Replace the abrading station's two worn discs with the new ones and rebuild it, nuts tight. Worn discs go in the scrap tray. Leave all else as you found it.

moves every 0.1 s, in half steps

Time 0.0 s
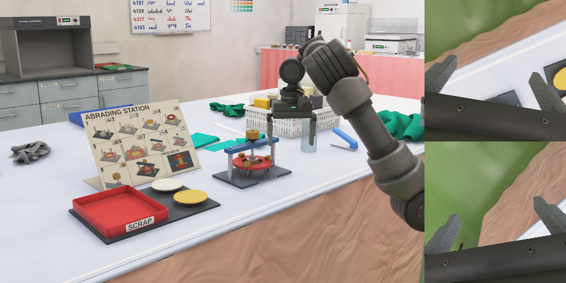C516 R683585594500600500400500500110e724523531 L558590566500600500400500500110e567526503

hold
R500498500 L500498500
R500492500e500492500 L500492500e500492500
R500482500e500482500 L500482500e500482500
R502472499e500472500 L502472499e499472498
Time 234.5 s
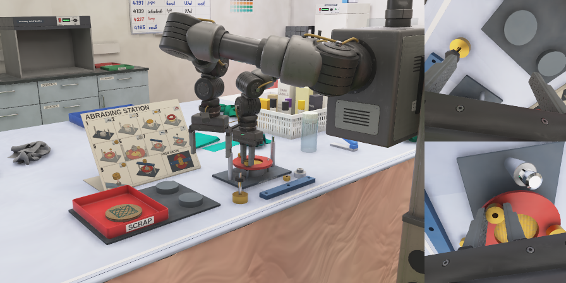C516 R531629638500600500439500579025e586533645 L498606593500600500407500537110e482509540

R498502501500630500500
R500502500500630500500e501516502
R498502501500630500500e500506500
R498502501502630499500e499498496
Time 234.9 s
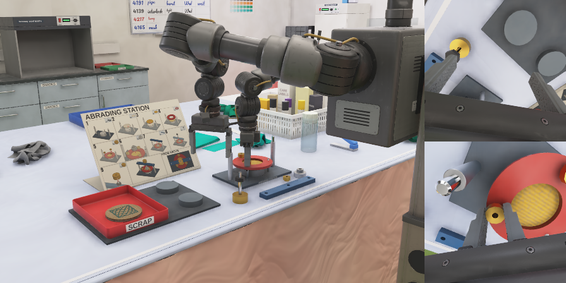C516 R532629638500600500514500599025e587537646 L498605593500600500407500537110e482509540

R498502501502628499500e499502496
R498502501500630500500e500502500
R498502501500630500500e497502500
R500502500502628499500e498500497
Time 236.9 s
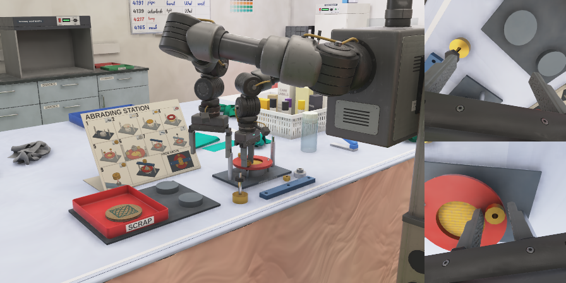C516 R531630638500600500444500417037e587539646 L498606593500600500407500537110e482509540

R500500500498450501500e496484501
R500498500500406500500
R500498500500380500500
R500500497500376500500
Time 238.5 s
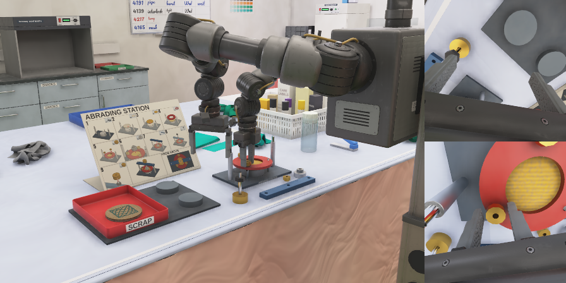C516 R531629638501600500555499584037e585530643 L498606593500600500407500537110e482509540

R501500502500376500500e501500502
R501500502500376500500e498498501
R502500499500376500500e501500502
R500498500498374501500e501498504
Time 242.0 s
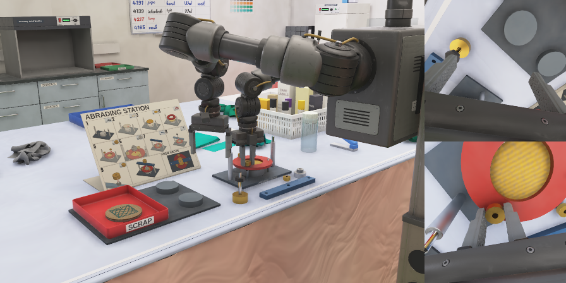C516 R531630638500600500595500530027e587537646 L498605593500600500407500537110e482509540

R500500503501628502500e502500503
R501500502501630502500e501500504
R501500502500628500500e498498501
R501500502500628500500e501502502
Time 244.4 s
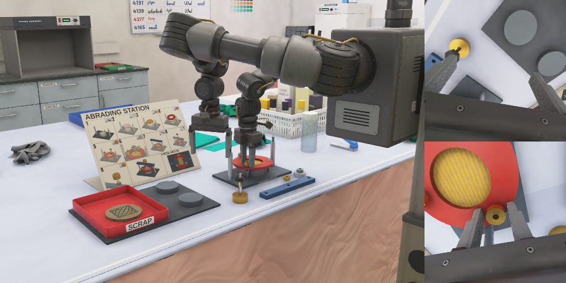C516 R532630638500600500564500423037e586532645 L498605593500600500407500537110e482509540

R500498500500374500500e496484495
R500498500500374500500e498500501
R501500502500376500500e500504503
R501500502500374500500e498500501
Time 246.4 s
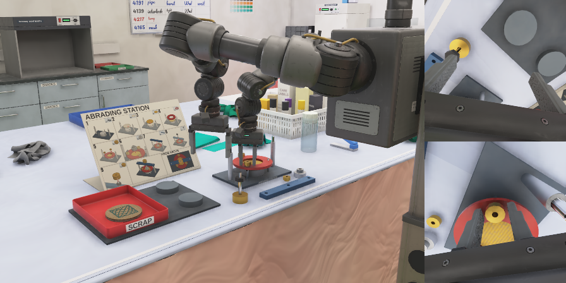C516 R532630638500600500402500519037e585529644 L498606593500600500407500537110e482509541

hold
R500500500500500500478
hold
hold
hold
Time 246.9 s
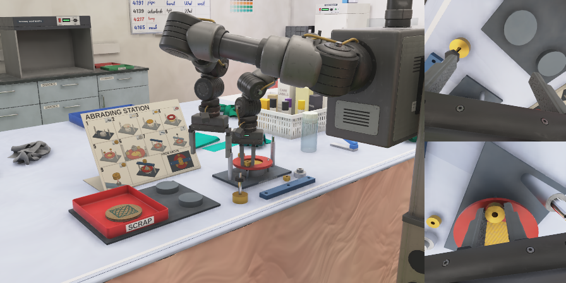C516 R532630638500600500402500519027e585529644 L498606593500600500407500537110e482509541

hold
hold
R502500499500508500500
R502500499500548500500
R500500500500594500500
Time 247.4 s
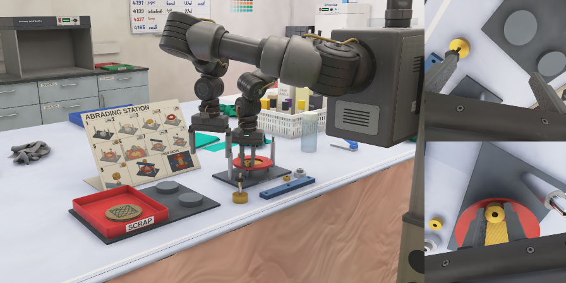C516 R532630638500600500405500530027e585529644 L498606593500600500407500537110e482509541

R500500500500620500500
R500500500498626501500
R500500500500626500500
R498500501500626500500
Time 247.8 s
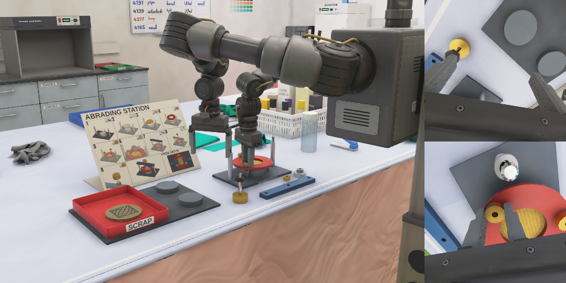C516 R532630638500600500460500591027e587536646 L498606593500600500407500537110e482509541

R498500501500628500500e503514500
R498500501500628500500e502504499
R498500504500626500500e503498500
R498500504501626502500e502500503
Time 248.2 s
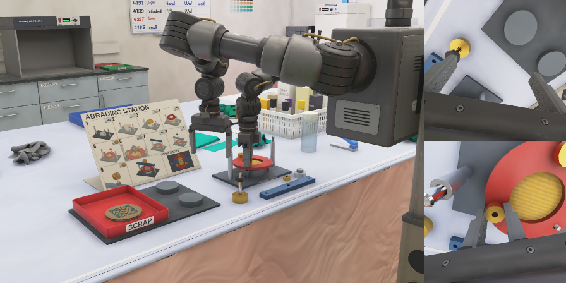C516 R532630637500600500545500589027e587538646 L498605593500600500407500537110e482509541

R498500504501624502500e500500503
R499500506500628500500e497500500
R499500506500626500500e500500500
R499500506502626499500e499496496
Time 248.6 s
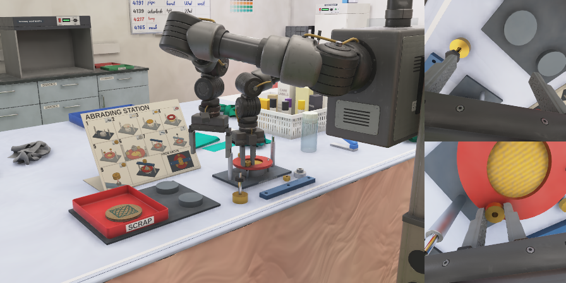C516 R532630637500600499597500522027e587538646 L498605593500600500407500537110e482509541

R500500507502626499500e502500499
R502500506502628499500e499500498
R502500506502626499500e499498498
R502500506502626499500e502496499
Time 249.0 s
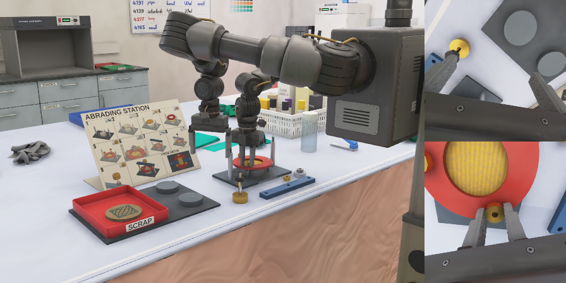C516 R531630637500600500579500439027e587538646 L498605593500600500407500537110e482509541

R504500505502624499500e496498498
R504500505502626499500e499502498
R505500504500626497500e498500497
R505500504499628498500e501498502
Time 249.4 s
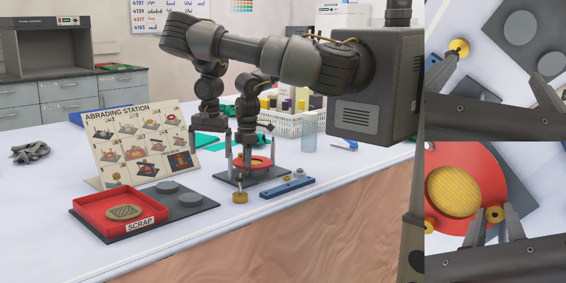C516 R531630638500600500504500400027e587538646 L498606593500600500407500537110e482509541

R505500504499626498500
R504500502500618500500
R504500502500578500500e501512502
R504500502499534498510
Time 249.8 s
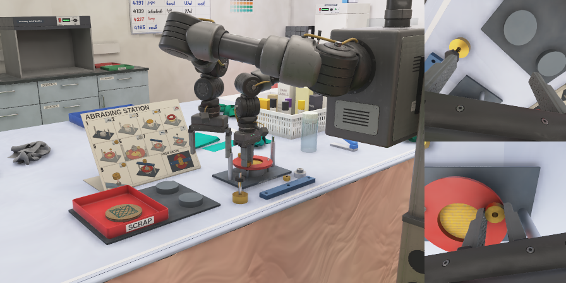C516 R531630638500600500435500424027e588540646 L498606593500600500407500537110e482509541

hold
hold
R503500500500498500500
R502500499500490500500
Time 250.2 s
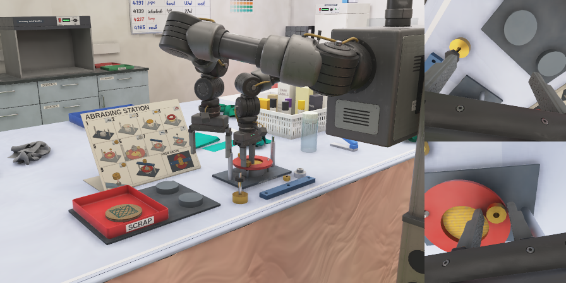C516 R532630638500600500432500426037e587540646 L498606593500600500407500537110e482509541

R500500500500450500500
R499498498500406500500
R500498500500380500500
R500500500500376500500e496468495
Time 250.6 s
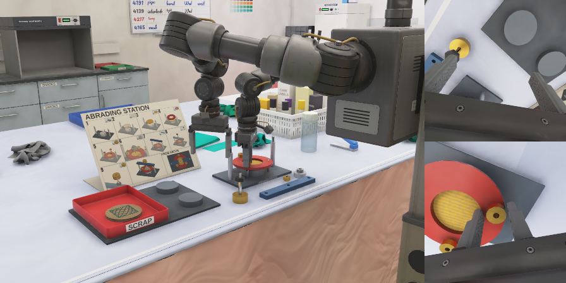C516 R532630638501600500469500405037e587537646 L498606593500600500407500537110e482509541

R501500502500374500500
R500498500500376500500
R500498500500374500500
R500500500500374500500e496484495
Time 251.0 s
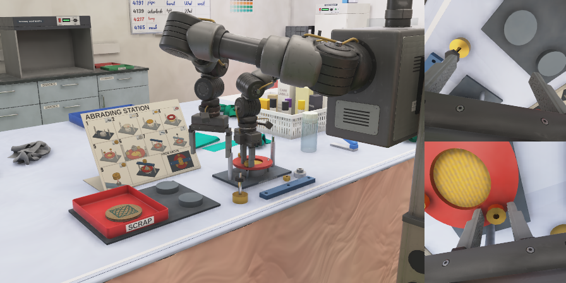C516 R532630638501600500553500415037e585531644 L498606593500600500407500537110e482509541

R502500499500374500500e499490498
R502500499500376500500e501498502
R500498500500374500500e498498501
R500500500500376500500e498500501
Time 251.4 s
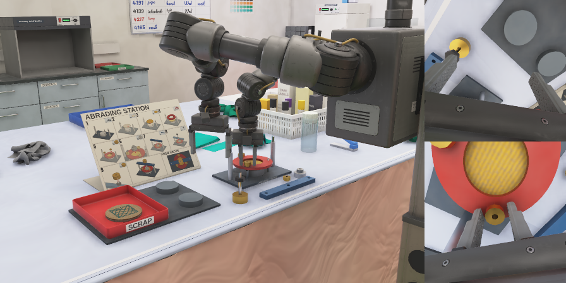C516 R532630638500600501600500497037e585530644 L498606593500600500407500537110e482509541

R500500500500376500500e500498500
R500500500500376500500e501502502
R500500500500374500500e501502502
R500500500498374501500e501498504
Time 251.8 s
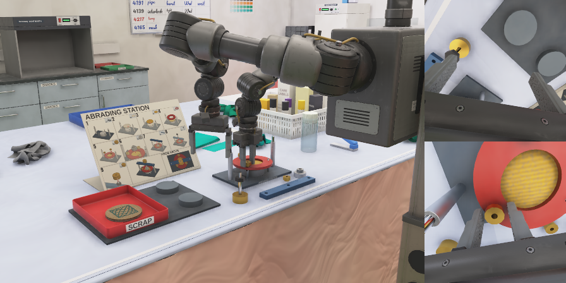C516 R532630638500600501567500574037e585530644 L498606593500600500407500537110e482509541

R500500500500374500500e498498501
R501498502500374500500e501498502
R502500499500374500500e501502502
R500498500500374500500e501502502
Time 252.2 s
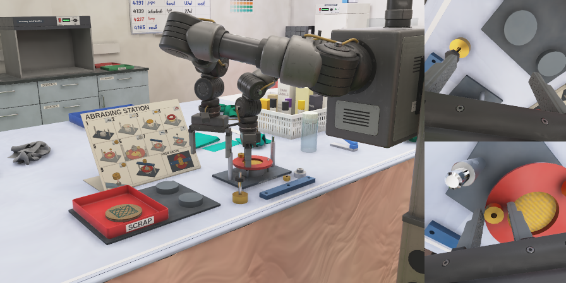C516 R532630638500600500486500599037e586529645 L498605593500600500407500537110e482509541

R500500500500374500500e497500500
R500500500500374500500e499498498
R500500500500376500500e500502500
R502500499500384500500e501504502
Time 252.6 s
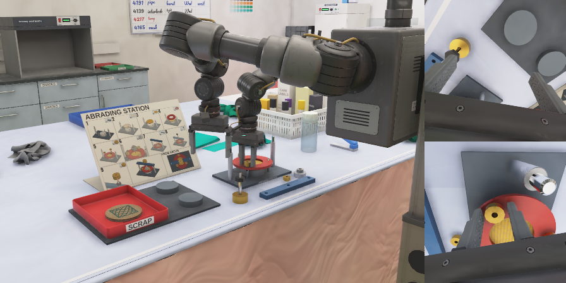C516 R532630638500600500415500553037e585530644 L498605593500600500407500537110e482509541

R501500502500424500500
R500500500500468500500
hold
hold
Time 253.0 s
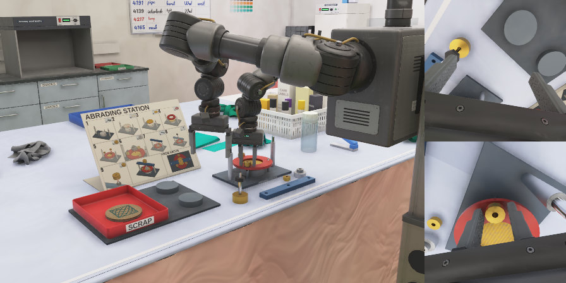C516 R532630638500600500402500521037e585530644 L498606593500600500407500537110e482509541

hold
R500500500500500500478
hold
hold
hold
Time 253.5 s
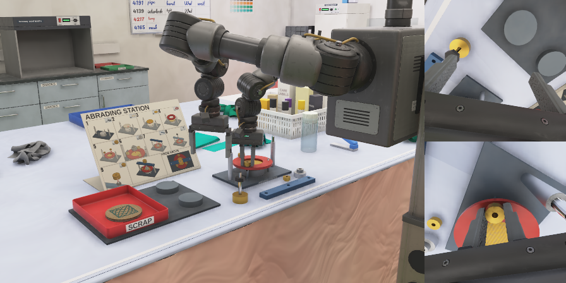C516 R532630638500600500402500521025e585530644 L498606593500600500407500537110e482509541

hold
hold
R500498500500526500500
R500500500500572500500
R500500500500610500500
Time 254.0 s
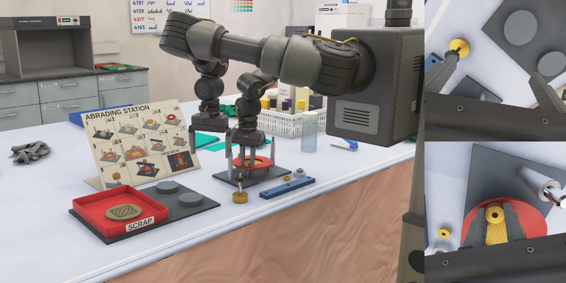C516 R532630638500600500409500541025e586531645 L498606593500600500407500537110e482509541

R500500500500624500500
R500500500500626500500
R500500500500626500500
R498500501500626500500e503516500
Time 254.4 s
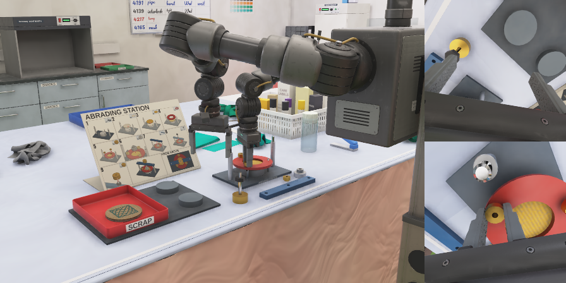C516 R532630638500600500483500599025e587537646 L498606593500600500407500537110e482509541

R500500503500626500500e500504500
R500500503500626500500e500500500
R500500503500624500500e504498502
R500500503500626500500e500500500
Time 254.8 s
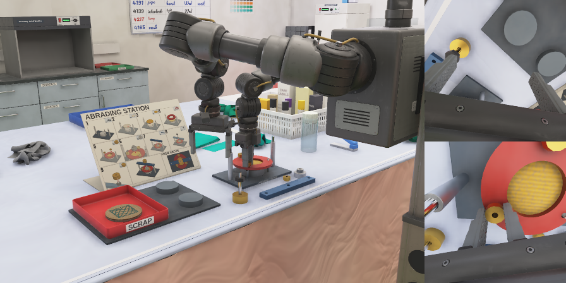C516 R532630637500600500564500577025e587538646 L498606593500600500407500537110e482509541

R500500503500626500500e503500500
R501500504500626500500e497498500
R501500504500626500500e501500502
R501500504500626500500e501502502
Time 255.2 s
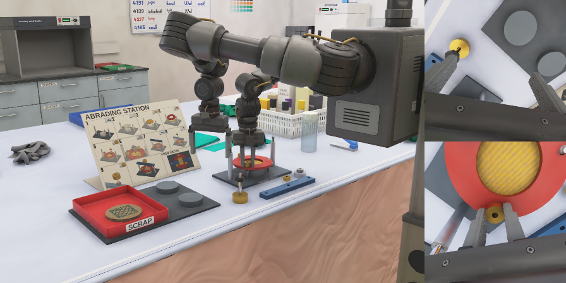C516 R531630637500600500600500499025e587538646 L498606593500600500407500537110e482509541

R501500504500626500500e497502500
R502500506500624500500e501496502
R502500506500626500500e501496502
R504500505500628500500e500500503
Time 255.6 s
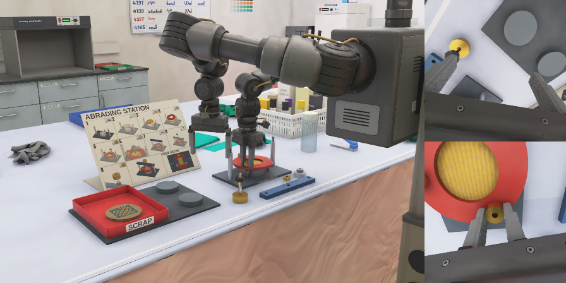C516 R531630637500600500564500423025e587538646 L498606593500600500407500537110e482509541

R504500505500626500500e500502503
R504500505500626500500e498500501
R505500504500626500500e500498503
R504500502500626500500
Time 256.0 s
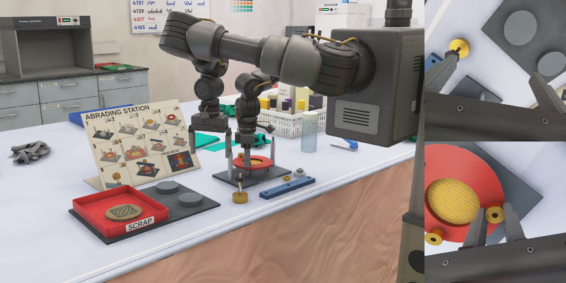C516 R531630638500600500482500402025e587538646 L498606593500600500407500537110e482509541

R504500502499628498500e500516500
R504500502499600498500
R504500502500552500500
R504500502500516500512
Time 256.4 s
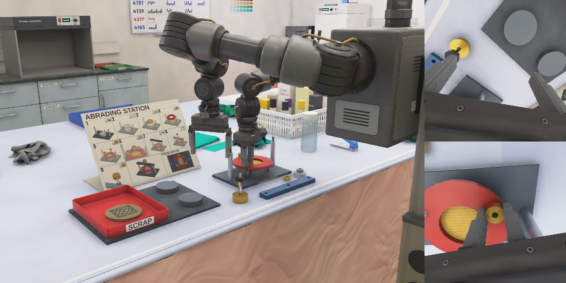C516 R531630638500600500432500426025e587541646 L498606593500600500407500537110e482509541

hold
hold
hold
R502500499500472500500
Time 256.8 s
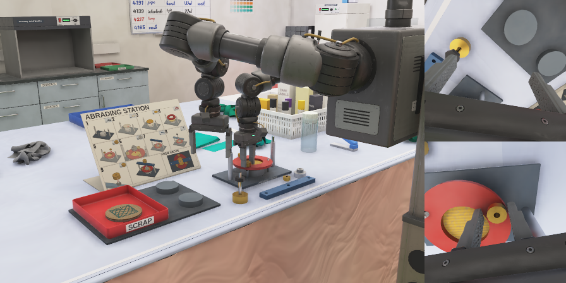C516 R532630638500600500433500426037e588541646 L498605593500600500407500537110e482509541

R499500498500428500500
R499498498500392500500
R500498500500380500500
R500498500500378500500e494466495
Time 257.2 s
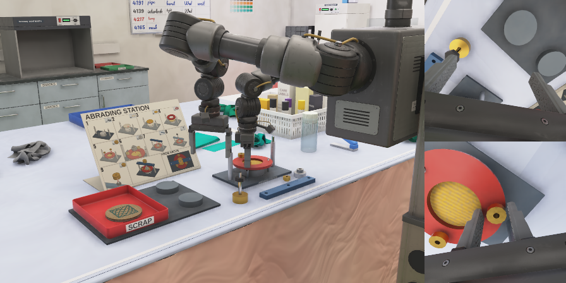C516 R532630638500600500499500400037e587537646 L498606593500600500407500537110e482509541

R500500500500376500500
R500500500500376500500
R500500500500376500500
R501498502500378500500e499482496
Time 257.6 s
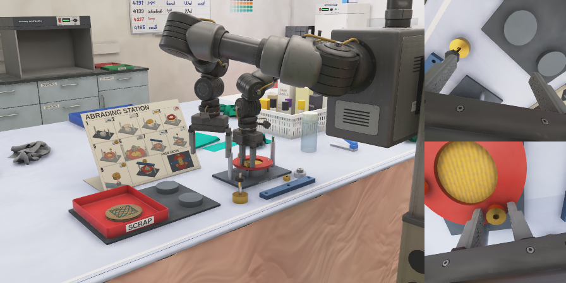C516 R531630638500600500575500434037e585531645 L498606593500600500407500537110e482509541

R500498500500378500500e498492497
R502500499500378500500e502496499
R500500500500378500500e500502500
R500500500500378500500e503502500
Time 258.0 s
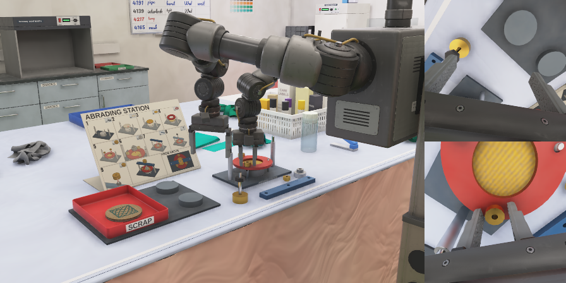C516 R532630638500600500599500514037e585530644 L498606593500600500407500537110e482509541

R500500500500378500500e502498499
R500500500500376500500e499498498
R500498500500376500500e500500500
R500500500498378501500e502500503
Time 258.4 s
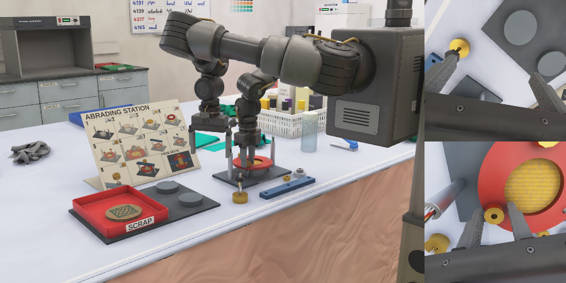C516 R532630638500600500563500578037e585530644 L498605593500600500407500537110e482509541

R500500500498378501500e502498503
R500500500500376500500e502500499
R502500499500376500500e502500499
R502500499500378500500e500500500
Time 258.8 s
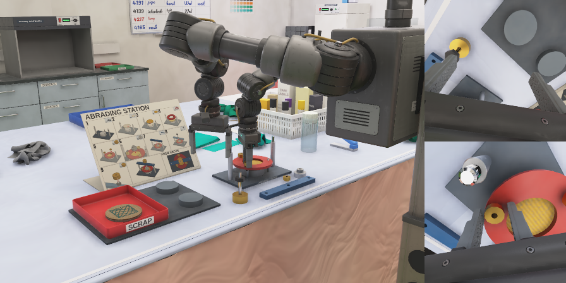C516 R532630638500600500483500599037e585530644 L498606593500600500407500537110e482509541

R500498500500376500500e500502500
R500498500500402500500
R500500500500448500500e500504500
hold
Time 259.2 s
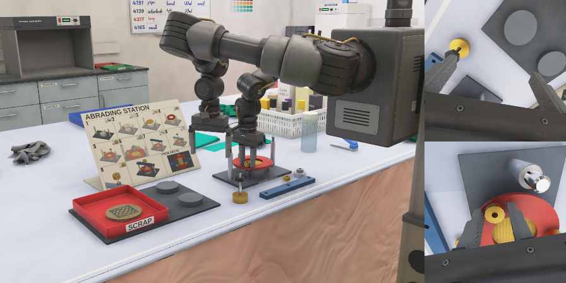C516 R532630638500600500426500568037e585530644 L498606593500600500407500537110e482509541

hold
hold
R500500500500500500477
hold
hold
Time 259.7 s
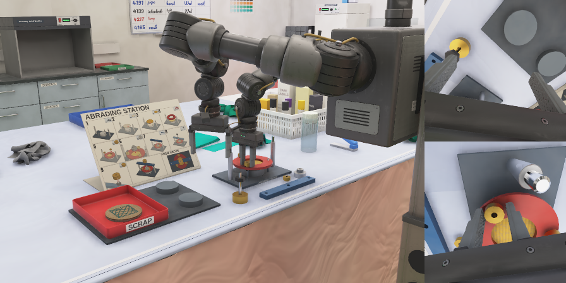C516 R532630638500600500426500567033e585530644 L498606593500600500407500537110e482509541

hold
hold
hold
R500500500500526500500
R500500500500574503500
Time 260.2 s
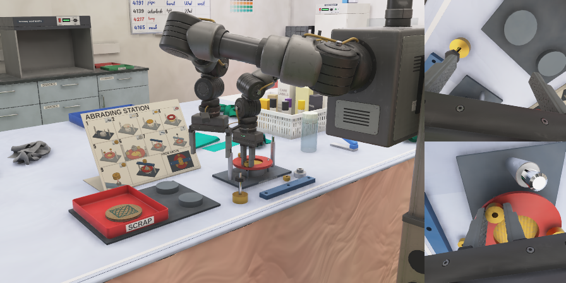C516 R532630638500600500435500576025e585531644 L498606593500600500407500537110e482509541

R498500501500610503500
R498500501501622502500
R498500501501624502500
R500500503501626502500
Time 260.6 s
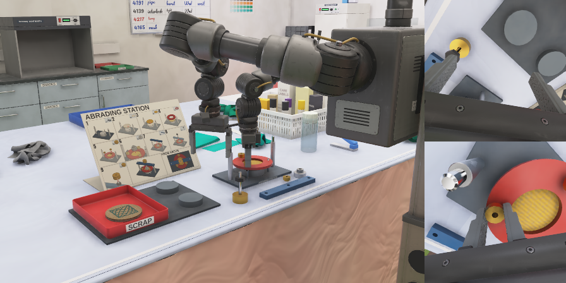C516 R532630638500600500502500600025e587537646 L498605593500600500407500537110e482509541

R500500503500626500500e501512502
R498500504500624500500e499500498
R498500504501624502500e497496500
R499500506500626500500e497494500
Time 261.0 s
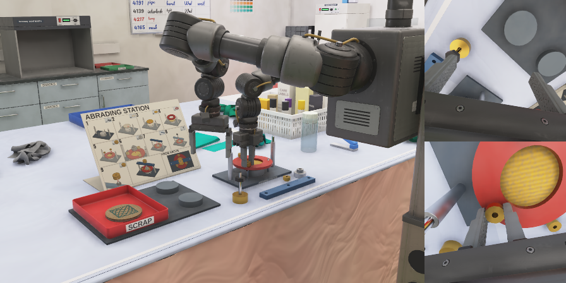C516 R532630637500600500584500554025e587538646 L498605593500600500407500537110e482509541

R499500506500626500500
R501500504502624499500e498502497
R501500504502626499500e500498497
R502500506502626499500e498494497
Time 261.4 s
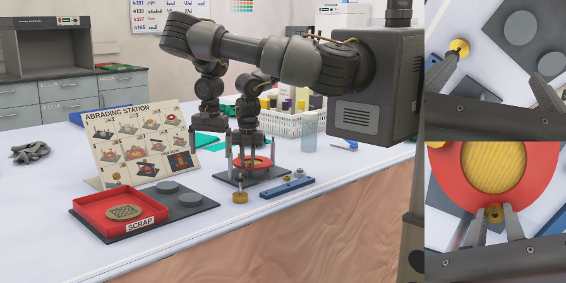C516 R531630637500600500596500471025e587538646 L498605593500600500407500537110e482509541

R502500506502624499500e502496499
R504500505502626499500e496500498
R504500505502626499500e499500498
R504500505500626497500e499498496
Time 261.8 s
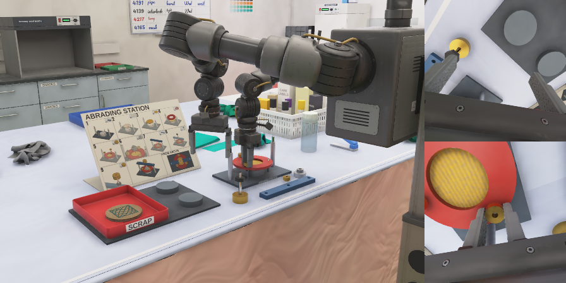C516 R531630637500600500539500408025e587538646 L498606593500600500407500537110e482509541

R504500505499626498500e500498500
R505500504499624498500e498500501
R504500502499598498500e500496500
R504500502499556498500
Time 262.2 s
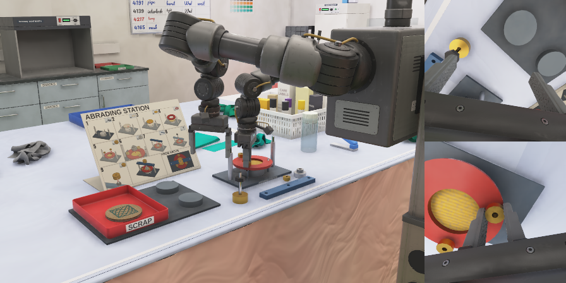C516 R531630638500600500471500404025e587538646 L498606593500600500407500537110e482509541

hold
hold
hold
R504500502500502500512
hold
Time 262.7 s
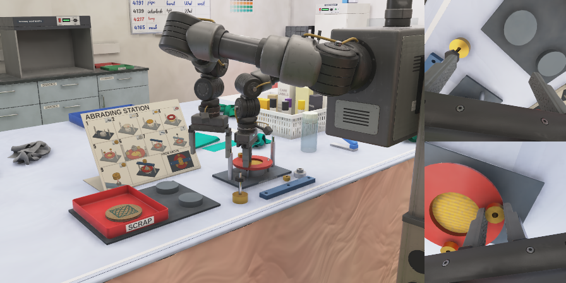C516 R531630638500600500464500407026e587538646 L498606593500600500407500537110e482509541

hold
hold
R502482499500494500500
R500450500500486500500
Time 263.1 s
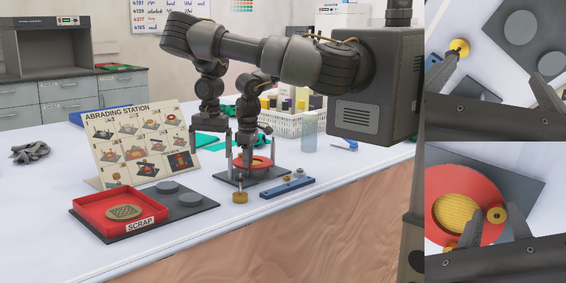C516 R532630638500600500463500407037e587537646 L498606593500600500407500537110e482509541

R513440500500458500503e508438521
R533462500500420500500
R553488500502392499500
R560500500500380500500
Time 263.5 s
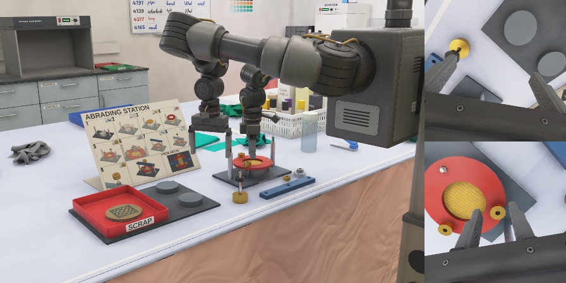C516 R537621638500600500511500401040e591527652 L498605593500600500407500537110e482509541

R562504499499380498500e528464531
R560504500499380498500e526462528
R562504499500380500500e524464522
R562504499500382500500e527462522
